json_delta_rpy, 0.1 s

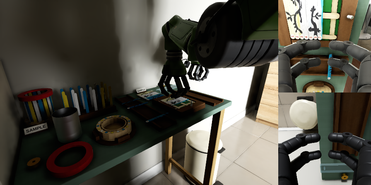R 466 -248 70, 0 1 -100, -2 100 1, 12, tips 18 -14 131, 18 14 130, -18 14 131, -18 -14 130. L 373 37 69, 0 -1 -100, -100 -4 0, 13, tips 18 14 130, 18 -14 130, -18 -14 130, -18 14 131. Base. Camera -18 440 280, 81 -50 -33, -54 -84 -4

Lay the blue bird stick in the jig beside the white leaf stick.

{"right": {"grip": 0.09}, "left": {"position": {"x": -5.2, "y": 21.6, "z": -2.2}}}
